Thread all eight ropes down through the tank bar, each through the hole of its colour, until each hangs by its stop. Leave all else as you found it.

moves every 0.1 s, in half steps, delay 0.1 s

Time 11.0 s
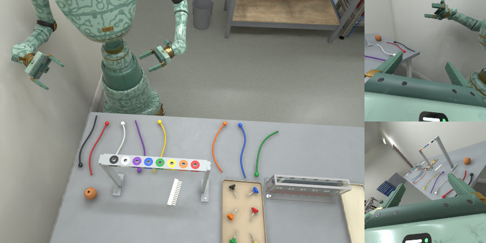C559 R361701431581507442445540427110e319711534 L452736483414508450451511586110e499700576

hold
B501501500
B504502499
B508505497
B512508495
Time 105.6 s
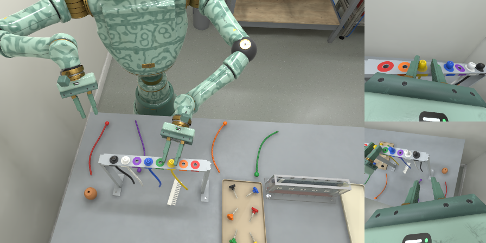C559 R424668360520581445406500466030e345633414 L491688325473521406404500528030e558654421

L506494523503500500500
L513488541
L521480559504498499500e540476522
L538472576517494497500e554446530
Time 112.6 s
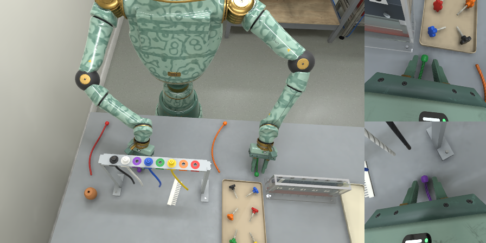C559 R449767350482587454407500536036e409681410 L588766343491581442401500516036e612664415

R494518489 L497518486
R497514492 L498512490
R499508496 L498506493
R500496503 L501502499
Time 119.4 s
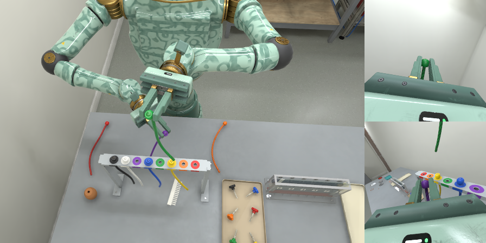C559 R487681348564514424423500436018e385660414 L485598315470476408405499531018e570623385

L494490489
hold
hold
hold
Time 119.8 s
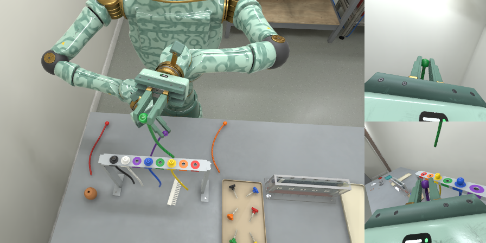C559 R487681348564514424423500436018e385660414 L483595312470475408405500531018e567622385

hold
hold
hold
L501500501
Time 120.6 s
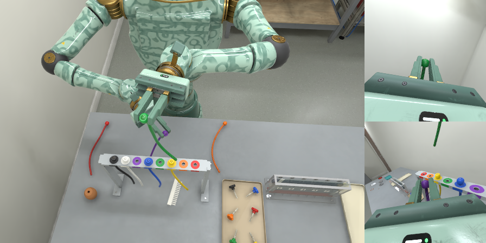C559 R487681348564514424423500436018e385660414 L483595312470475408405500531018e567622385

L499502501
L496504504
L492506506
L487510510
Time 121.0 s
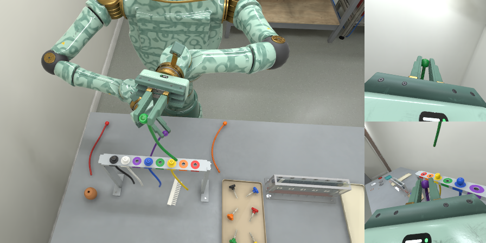C559 R487681348564514424423500436018e385660414 L483596313470475408405500531018e567623384

L482516513
L479520516
L473524519
L471528522
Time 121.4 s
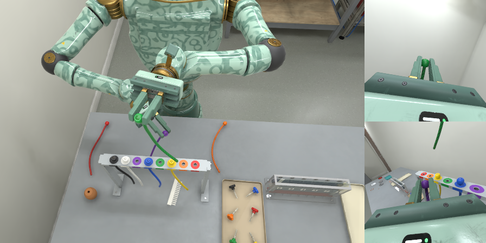C559 R487681348564514424423500436018e385660414 L479599315470475408405500531018e565625384

L469530520
L469530520499500501500e477512498
L472526520e477514498
L478522517e480516498
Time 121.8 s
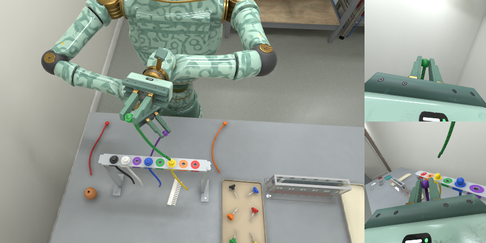C559 R487680348564514424423500436018e385660414 L473606319470474408405500531018e560628383

L482518513
L487514510
L492508509
L494504506
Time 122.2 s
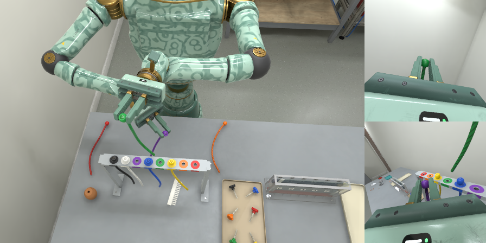C559 R487681348564514424423500436018e385660414 L469610322470474408405499531018e556631382

hold
hold
hold
hold
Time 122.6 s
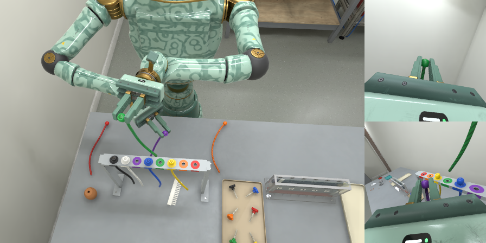C559 R487680348564514424423500436018e385660414 L468611322470474408405500531018e555632382

hold
hold
hold
hold
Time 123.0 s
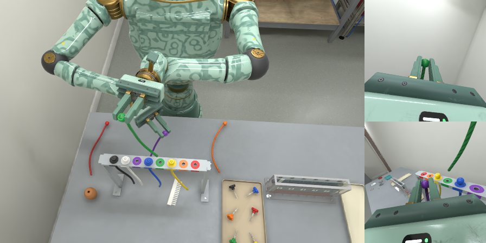C559 R487681348564514424423500436018e385660414 L468611322470474408405500531018e555632382

hold
L500504503
L499508504
L499510504
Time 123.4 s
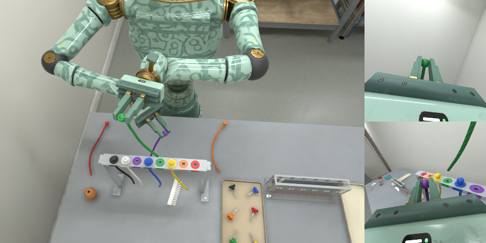C559 R487680348564514424423500436018e385660414 L468612322470474408405500531018e555632382

L499510504
L499512504
L499512504
L499510504
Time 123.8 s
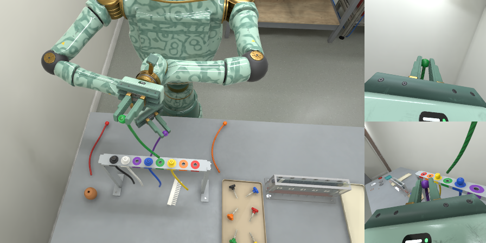C559 R487680348564514424423500436018e385660414 L467614323470474408405500531018e555634382

L500508503
hold
L503502497
L503500494
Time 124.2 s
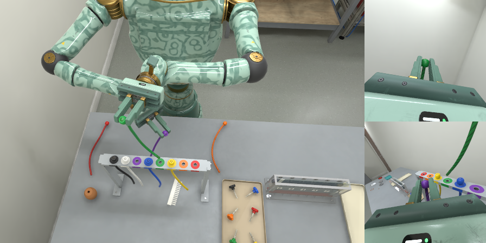C559 R487680348564514424423500436018e385660414 L467616323470474408405500531018e555635382

hold
hold
hold
hold
hold
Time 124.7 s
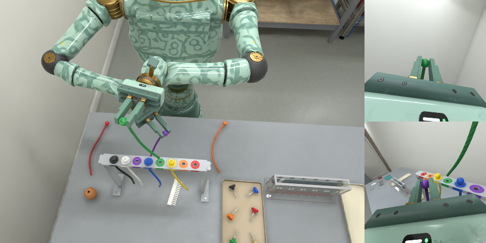C559 R487680348564514424423500436018e385660414 L468616322470474408405500531018e555635382

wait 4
L500504500
L499510501
L499512504
L499512504
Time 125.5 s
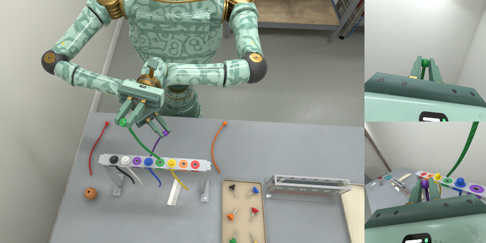C559 R487681348564514424423500436018e385660414 L467617322470474408405500531018e555636382

L499510501
L500508500
L500506500
L501504499
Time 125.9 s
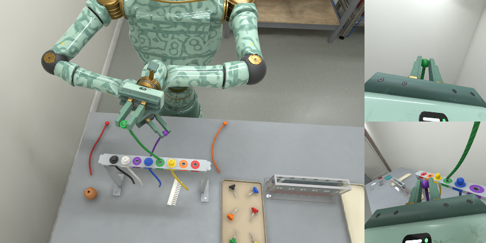C559 R487681348564514424423500436018e385660414 L467620322470474408405500531018e555637382

L501504496
L503504494
L503504497
L503504497
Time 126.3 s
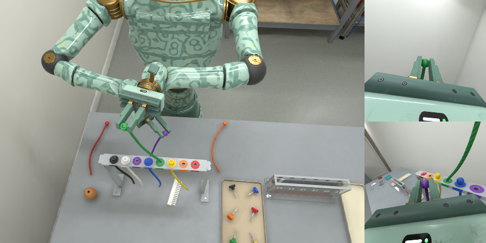C559 R487681348564514424423500436018e385660414 L467621321470474408405500531018e555638382

L501504496
L501504496
L503504497
L503504497
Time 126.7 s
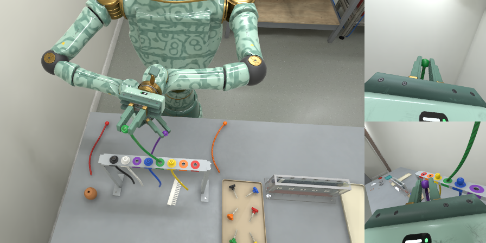C559 R487681348564514424423500436018e385660414 L468622320470474408405500531018e555638382

L503506500
L504508501
L506508503
L507506501
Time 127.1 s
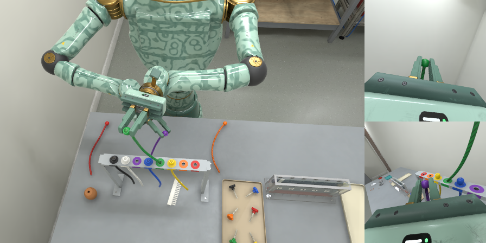C559 R487681348564514424423500436018e385660414 L469624320470474408405500531018e556639382

L516502498
L527498495
L539496494e537490502
L547496492
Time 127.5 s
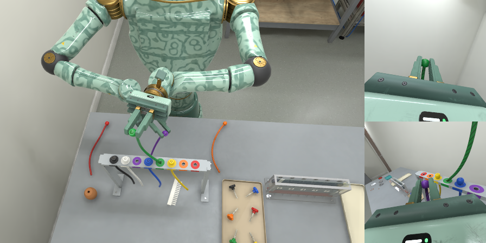C559 R486681348564514424423500436018e385660414 L473624319470474408405500531018e559640382

L551498491
L551502491
L551504491
L547506492
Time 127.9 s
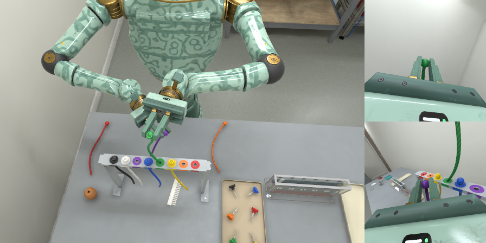C559 R487681348564514424423500436018e385660414 L484624317470474408405500531018e569638383

L541506492
L531508494
L516510498
L501512501
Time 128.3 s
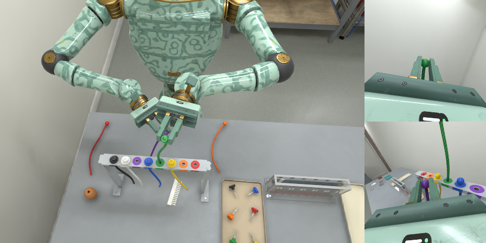C559 R487680348564514424423500436018e385660414 L492626316470474408405500531018e577639385

L494516503
L492522503
L489526503e489508497
L489524503e489506497
